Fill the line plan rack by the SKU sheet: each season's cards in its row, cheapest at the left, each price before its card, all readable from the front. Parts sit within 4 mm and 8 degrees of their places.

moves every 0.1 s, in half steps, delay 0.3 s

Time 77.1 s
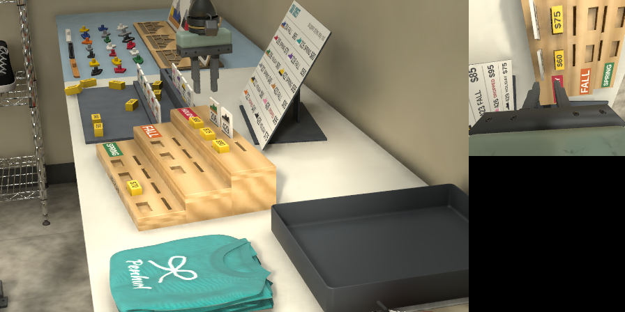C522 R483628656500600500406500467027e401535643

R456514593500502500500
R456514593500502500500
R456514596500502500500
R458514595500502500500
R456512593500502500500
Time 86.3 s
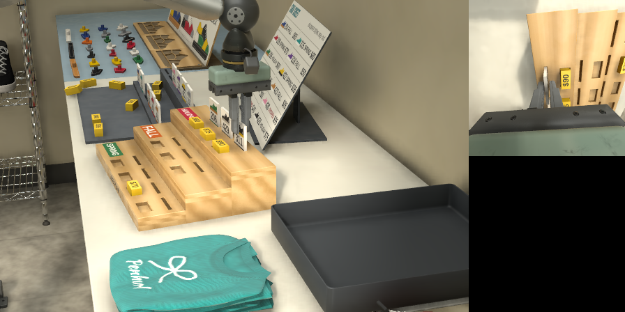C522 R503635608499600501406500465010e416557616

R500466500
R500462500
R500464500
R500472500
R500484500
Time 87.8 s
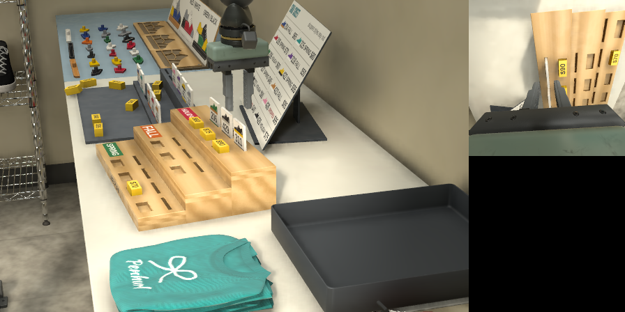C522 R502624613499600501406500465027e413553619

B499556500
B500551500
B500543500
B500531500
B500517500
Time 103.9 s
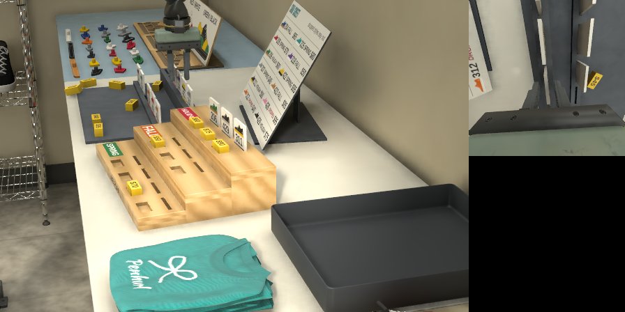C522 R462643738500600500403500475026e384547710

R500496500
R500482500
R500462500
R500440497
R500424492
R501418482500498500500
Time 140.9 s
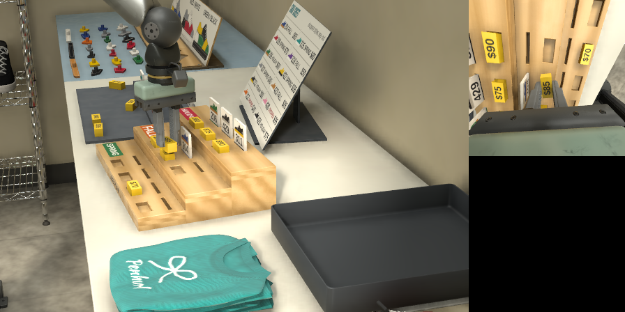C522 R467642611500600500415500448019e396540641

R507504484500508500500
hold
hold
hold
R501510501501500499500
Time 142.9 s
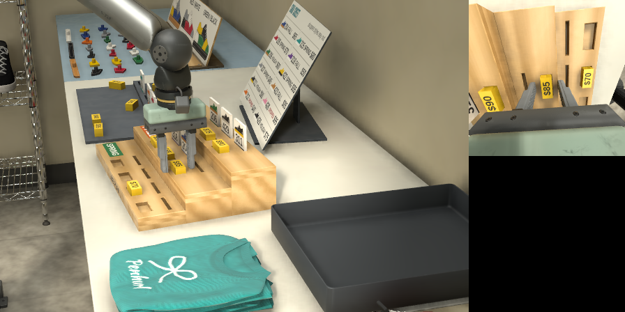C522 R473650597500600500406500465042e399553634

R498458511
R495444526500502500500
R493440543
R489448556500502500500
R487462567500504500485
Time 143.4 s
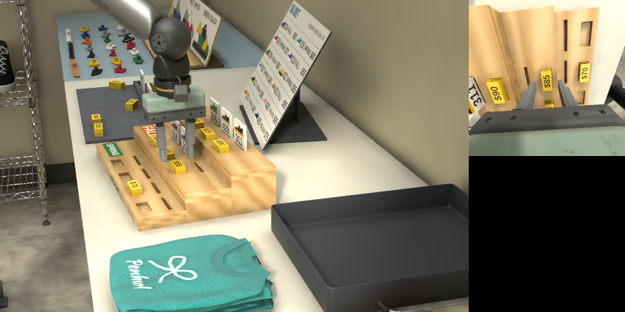C522 R472643599501600500406501465042e398550635

R484482581
R480496594501502501500
R481502600
R479502601499502501500
R479504601499504501500
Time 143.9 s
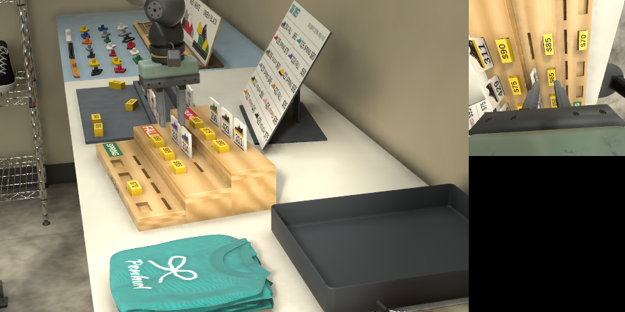C522 R469633615501600500405501467027e394535646

R481506602
R481508600500502500500
R479510601500502500500
R481510600501502501500
R481512600501502501500
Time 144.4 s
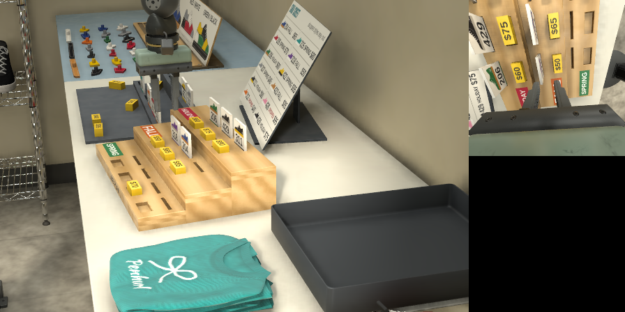C522 R463635646500600500405500470027e389527662

R481514600500504500500
R479512598
R482512595500502500500
R483512585
R487510573500502500500
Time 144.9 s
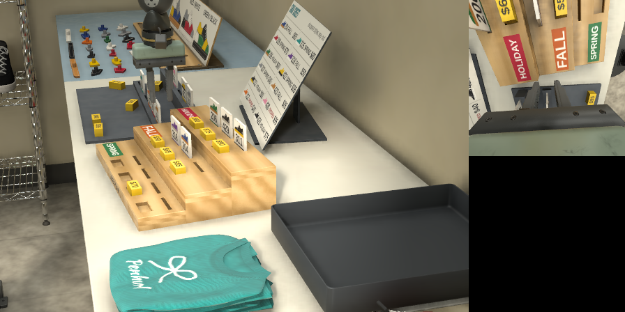C522 R457638674500600500404500472027e386524677

R488506557500504500500
R491504541
R495504526
hold
hold
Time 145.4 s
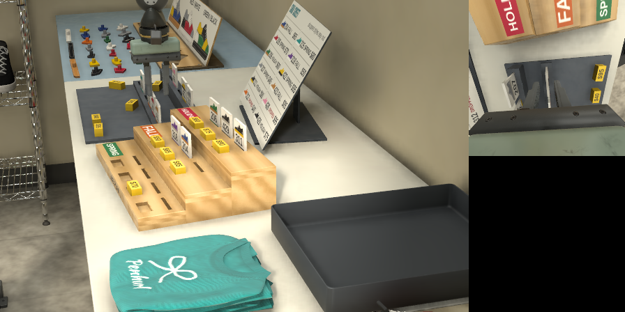C522 R453640694500600500403500475027e382525689

R500500500
hold
R500506500e505502491
R499524499e511510491
R497538497e516518498
R499538499e514520502
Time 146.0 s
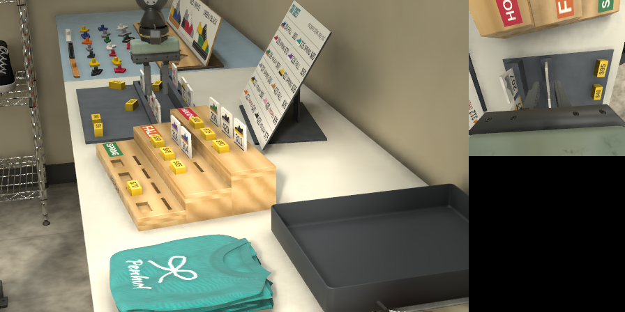C522 R452641697500600500403500475027e382526691

R500530500e511518502
R500522500e507512501
R500512500e504506501
Re503502500
hold
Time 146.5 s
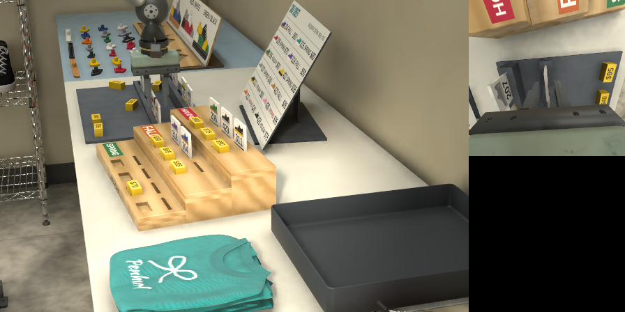C522 R452649696500600500403500475027e385530690

hold
R500500500501502501473
hold
R500500500500500500500
hold
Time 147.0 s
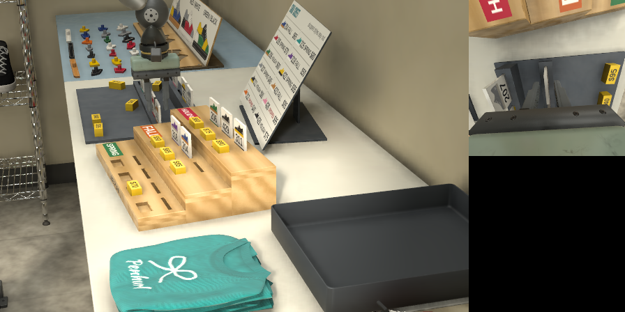C522 R452651696500600500403500475027e386531690

R500494500
R500476500
R500456497
R503440491
R508434477500498500500
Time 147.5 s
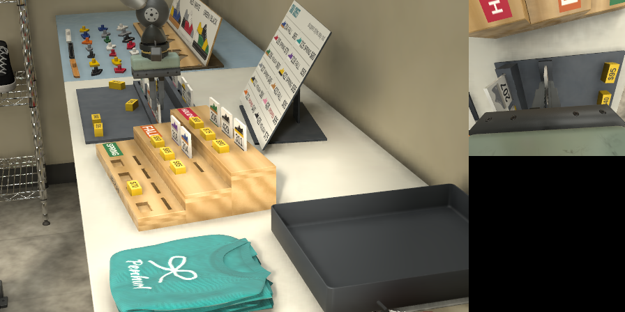C522 R452649696500600500403500475004e386530690

R515440451
R523448429500498500500
R527450416500496500500
R528448409
R530452407500498500500
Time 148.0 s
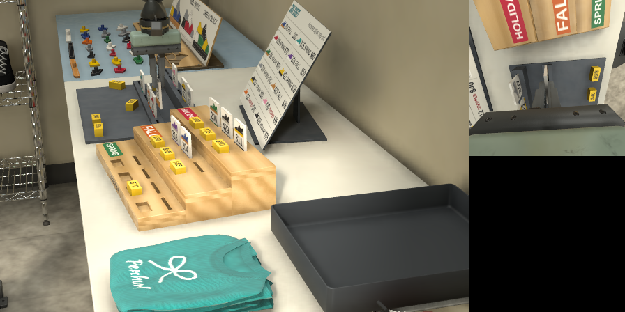C522 R455633688500600500403500474004e381522685

R531458406
R531464400500498500500
R531474397500496500500
R532488396
R533496397
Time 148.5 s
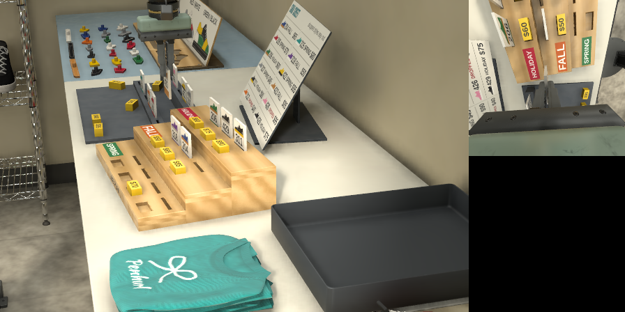C522 R463620663500600500404500472004e383520672

R533500397500498500500
R532502396499496499500
R533504394
R533504397500498500500
R532506401500498500500
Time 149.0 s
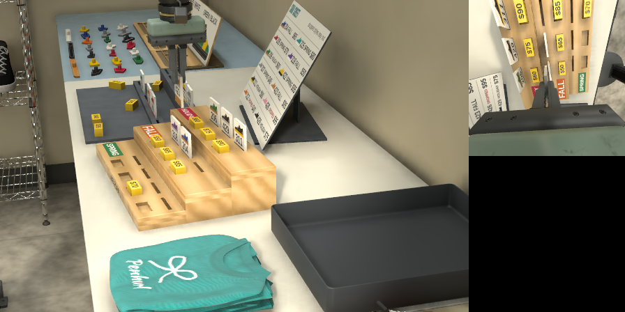C522 R472618634500600501405500469004e390527657

R527514413499498499500
R521530434499498499500
R516548454500496500500
R510560471
R506558481
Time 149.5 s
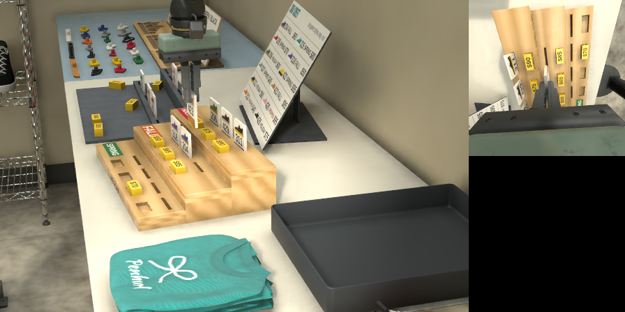C522 R480620607500600500405500467004e397544641

R503544491499498499500
R500530497
hold
R500504500
hold
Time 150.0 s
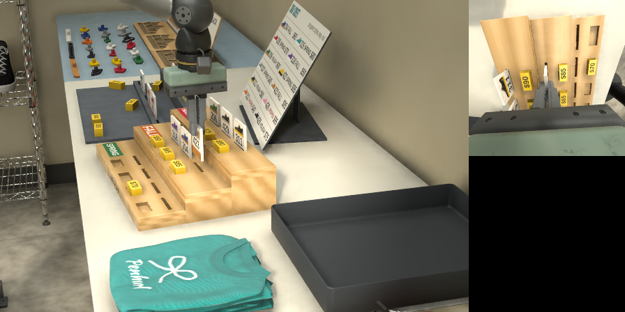C522 R482634601500600500406500465004e401557635

hold
R500510497503500500500
R500520497
R500522497
R501518501
R500518500
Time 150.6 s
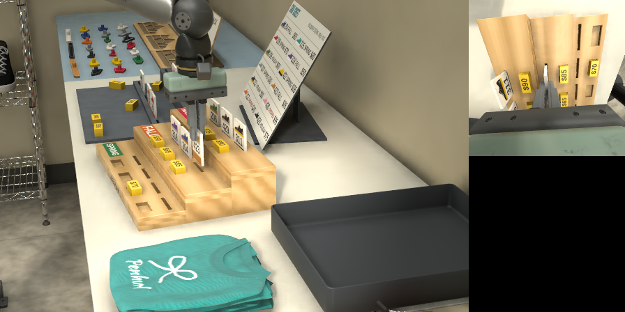C522 R482637601500600501406500465004e401558634

R500520500
R500514500
R500508500
R500504500
hold
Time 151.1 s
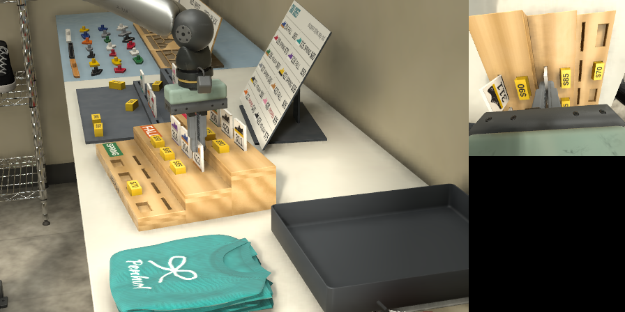C522 R483642601500600501406500465004e401561634

hold
R500502500501500501510
R500502500501500501506
hold
hold
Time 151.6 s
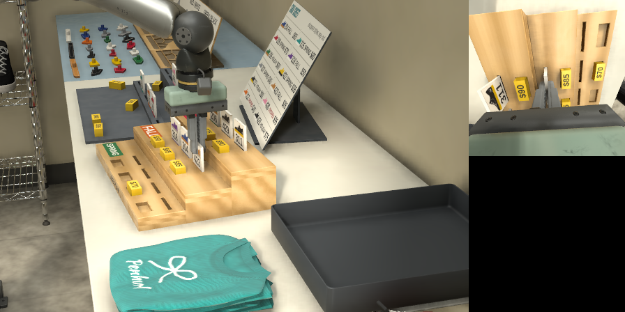C522 R483643601500600501406500465006e402561634

R500490500500500500505
R500472500
R497460506500498500500
R493456516500492500500
R488466533500488500500
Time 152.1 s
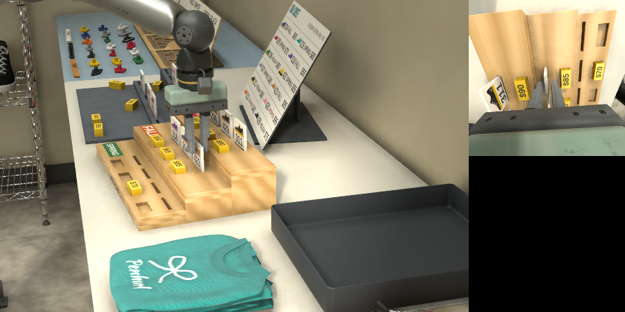C522 R483642600499600501406500465015e402562633

R479482554500486500500
R473494576500482500540
R468498590500482500540
R462502596500482500537
R461502597500482500500
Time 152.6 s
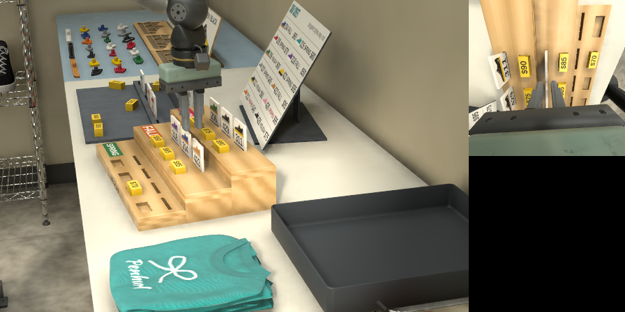C522 R479633610500600501410500456015e399549639

R461502600499482501500
R462502599499482501500
R462504599500482500500
R462506599500482500500
R462508599500482500500
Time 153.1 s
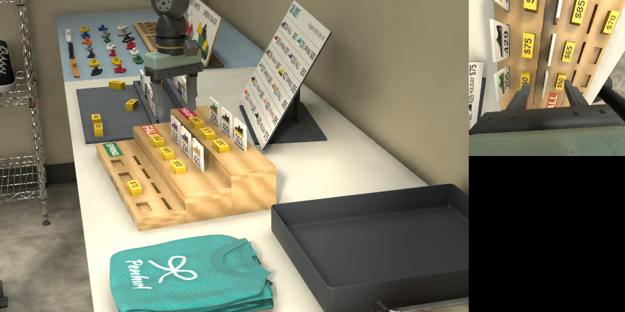C522 R468633637500600500420500441065e393532654

R464510597500482500500
R464510597500482500500
R462510599501482501500
R462508599501482501500
R462508599500482500500
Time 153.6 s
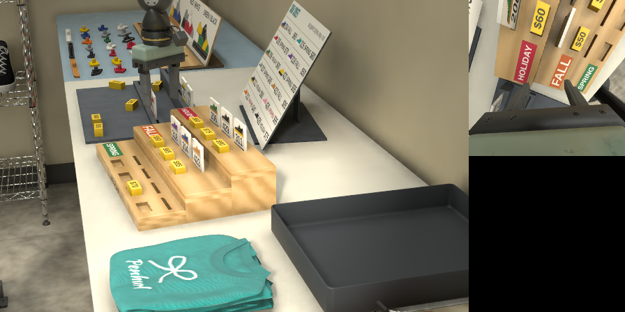C522 R457636665500600500431500427065e386523667

R461510600500482500500
R462510599500482500500
R464510597500482500500
R462508599500482500500
R462510599500482500500
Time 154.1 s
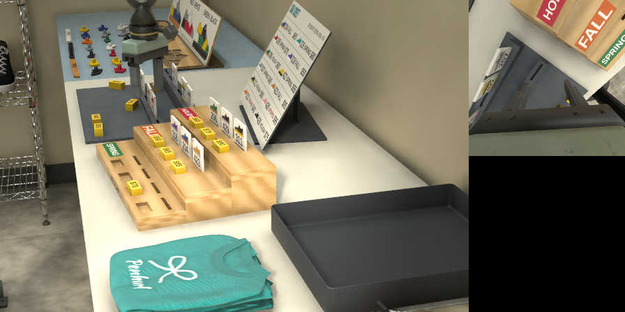C522 R447638692500600500445500416065e381519680

R464510597500482500500
R463516595500482500500
R466526589500482500500
R471536574500482500500
R478540559500482500500
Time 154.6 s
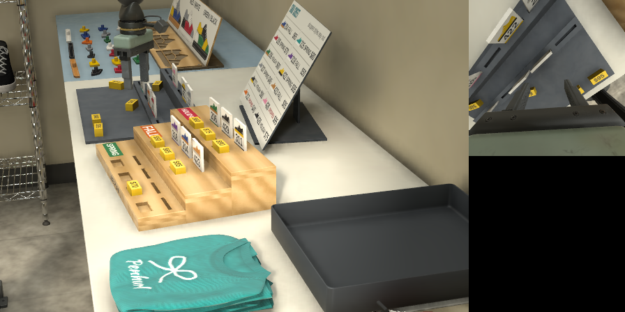C522 R437641717500600500459500409065e376520693

R484536540500484500500
R491530524500488500500
R496520513500492500500
hold
hold
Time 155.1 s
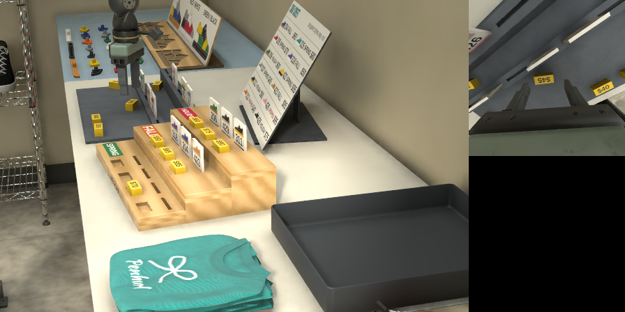C522 R429651736500600499476499403065e375527703

hold
R500514500503500500500
R499528501
R500532500
R500526500
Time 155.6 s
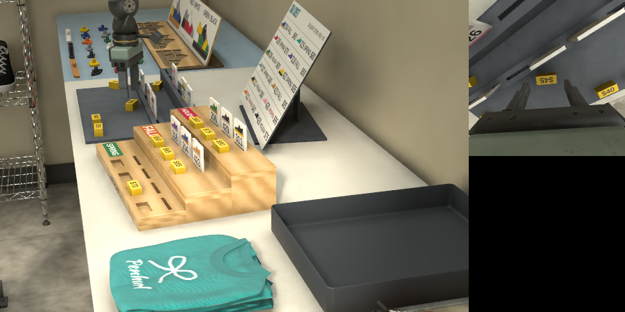C522 R429653738500600500479500402065e376528705

R499518499
R500510500
hold
hold
R500500500500498500471
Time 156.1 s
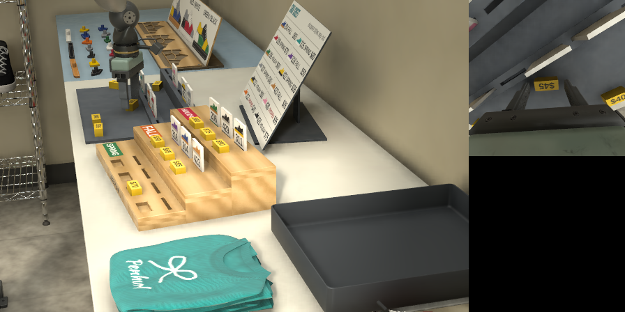C522 R429660738500600501479501402065e379532706

hold
R500500500500500500500
hold
R500498500
R500484497500502500500
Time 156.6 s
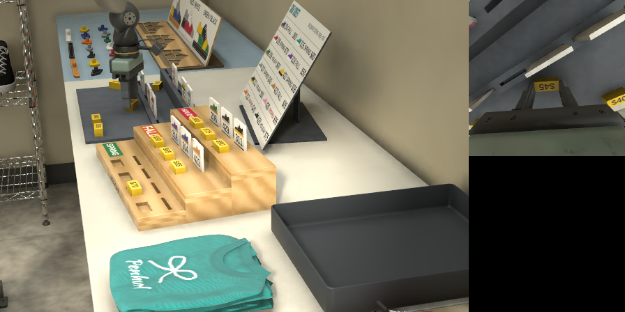C522 R429660738500600501479501402043e379533706

R500470494500506500500
R501466490500516500500
R501470484500528500500
R502478474500534500500
R503486462499538501500
R505492450500538500500
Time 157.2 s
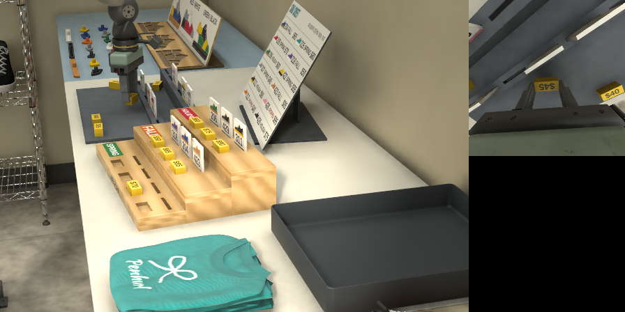C522 R429655736500600501473501404043e377529704

R505494442500536500500
R505492436500536500500
R508492433500538500500
R505492433500538500500
R505492433499538501500
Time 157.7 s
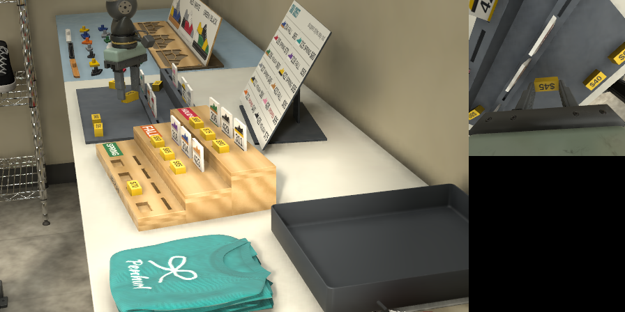C522 R430651725500600501442501419043e375524701

R505492433499538501500
R505494433500538500500
R506492435500536500500
R506492435500536500500
R506492435500538500500
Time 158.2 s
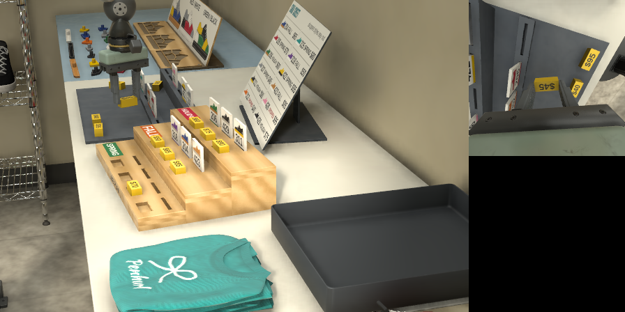C522 R432648706500600500416500446043e375520695

R505492433499538501500
R505494433499536501500
R506494435499536499500
R508492433499538499500
R505492433500538500500
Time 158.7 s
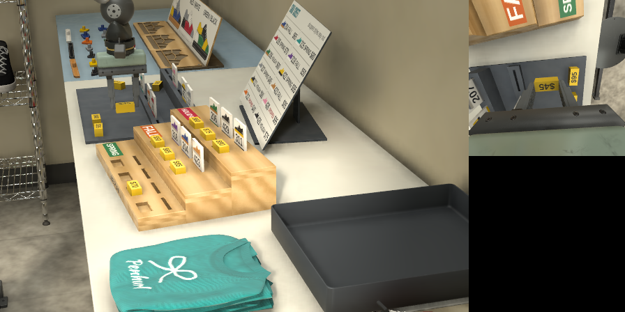C522 R433646690500600501403500476043e376518688

R505494433500538500500
R505496433500538500500
R506502435500536500500
R505506433500536500500
R505510433500536500500
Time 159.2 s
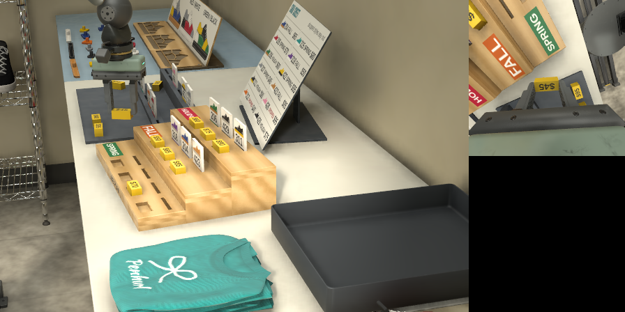C522 R435644669500600500401500516043e378517682

R506512435500538500500
R508514436500538500500
R505516436499536499500
R504514440499536499500
R504512446500538500500
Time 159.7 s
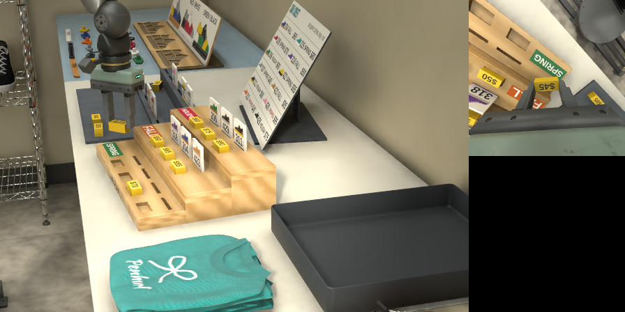C522 R437646650500600500413500550043e382520676

R504512452500538500500
R504510457500538500500
R505508466500538500500
R502506472500536500500
R501506479500530500500
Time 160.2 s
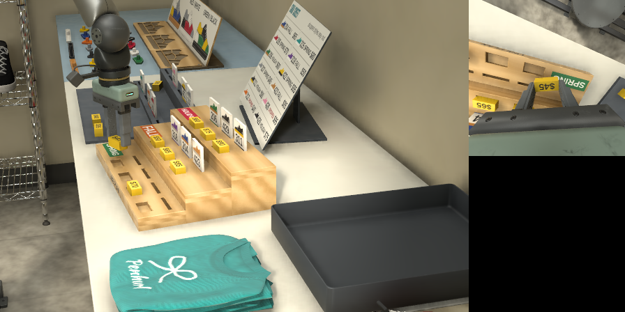C522 R438650636500600500434500575043e388525670

R501504484500522500500
R501502493
R500500497500502500500
hold
R500500500
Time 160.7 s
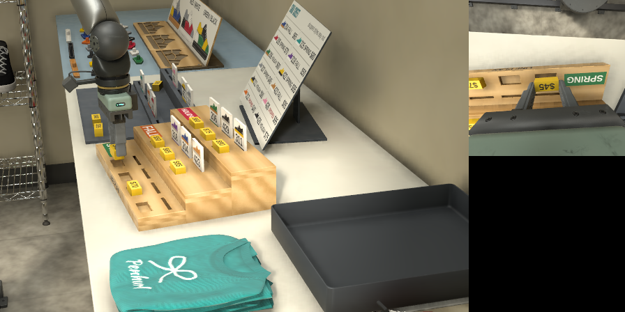C522 R439652627500600500464500593043e391529669

hold
R499510501
R499520501
R500522500
R500518500
R499514501
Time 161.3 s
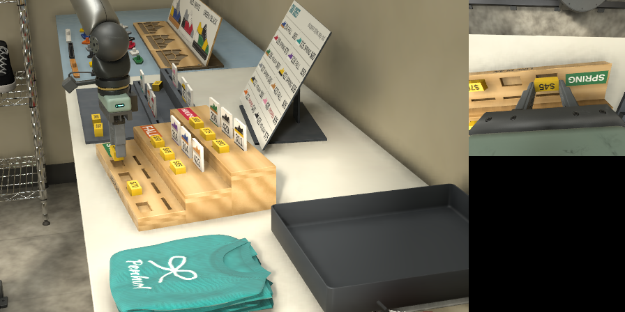C522 R439652627500600500465500594043e391530669

R500510500
hold
R500502500
hold
hold
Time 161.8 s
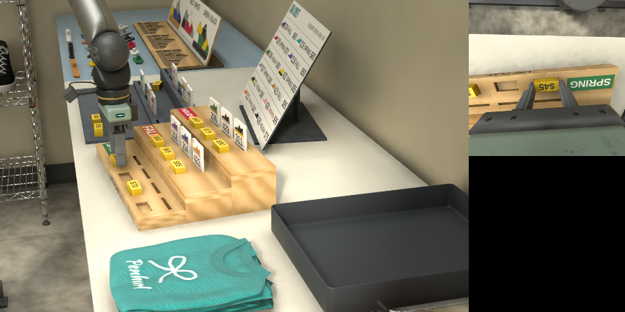C522 R439657627500600500465500594043e393532668

R500502500500502500523
hold
R500502500500500500500
hold
R500490503500498500500
R502476504
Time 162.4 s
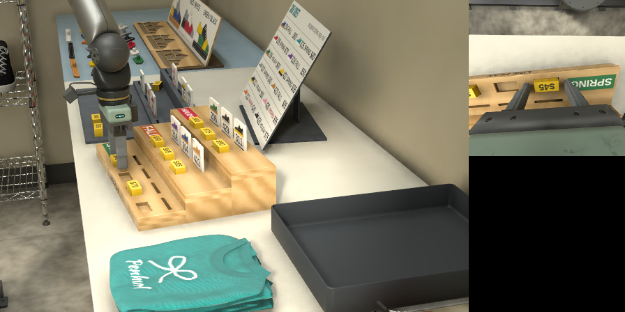C522 R439658627500600500465500594066e393533668

R505464513500490500500
R511460524500476500500
R518460539500468500500
R526462557500466500500
R530468567500466500461
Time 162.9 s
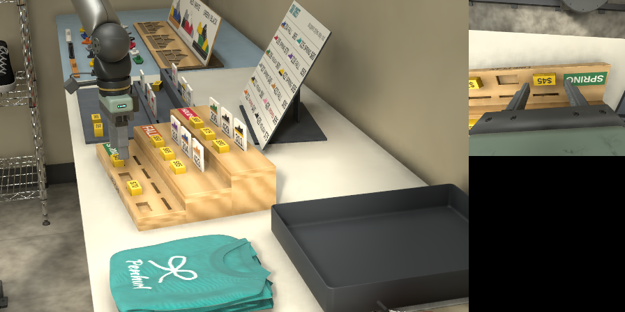C522 R440652629500600500459500591066e391530670

R531474570500464500500
R532478571500464500500
R532482574500466500500
R534486575501464501500
R534488575501464501500
